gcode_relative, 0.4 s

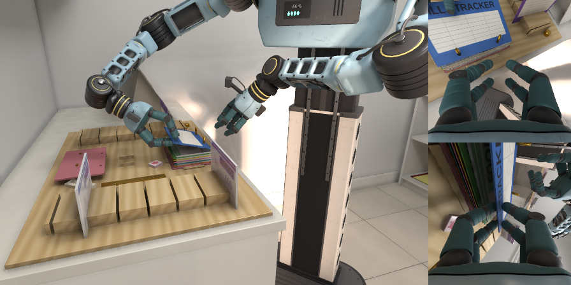R 322 -295 879, -39 73 -56, -45 38 81, 5, tips 19 -10 130, 19 11 131, -19 10 131, -19 -11 131. L 174 -219 886, 6 -70 -71, -91 -34 25, 19, tips 19 18 131, 19 -18 131, -19 -18 131, -19 18 131. Base. Camera 894 213 1140, -79 -51 -34, -54 84 -2

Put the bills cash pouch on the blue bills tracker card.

T1 G91 G1 X55.0 Y-1.8 Z30.2 A-8.8 B-7.9 C1.3 S14.7
T1 M100 (thumb) 0.0 0.1 0.9
T1 M100 (index) 0.0 0.6 0.0
T1 M100 (ring) 0.0 0.5 0.3
T2 G91 G1 X0.0 Y0.0 Z0.0 A0.0 B0.0 C0.0 S19.9
